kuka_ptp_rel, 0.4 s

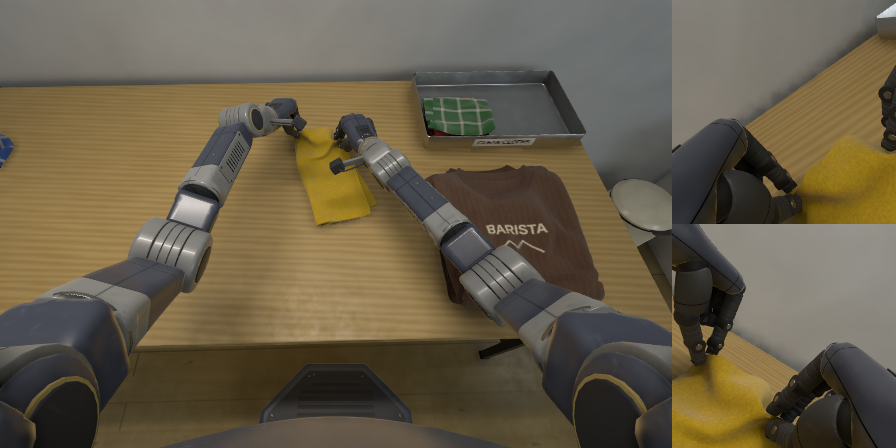R joints 6 40 -46 43 5 -4 35, 711 -9 850, 48 33 -81, 82 18 55, 0, tips 16 36 124, 22 51 126, 5 50 127, -13 47 122, -27 49 109. L joints 5 49 -24 34 38 -31 -12, 739 101 850, 20 -23 -95, -95 18 -25, 0, tips 15 -38 125, 17 -52 126, 6 -45 63, -10 -43 56, -22 -41 51. Torso joints 635. Base. Head 0 60. Camera 102 0 1479, 49 0 -87, 0 -100 0

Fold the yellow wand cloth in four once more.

R: PTP_REL {A1 -1.99, A2 -1.30, A3 3.38, A4 -2.79, A5 -1.39, A6 2.90, A7 -1.16}
L: PTP_REL {A1 -1.61, A2 2.07, A3 0.77, A4 -6.79, A5 3.67, A6 1.47, A7 -3.70}
L: GRIP(0.2)
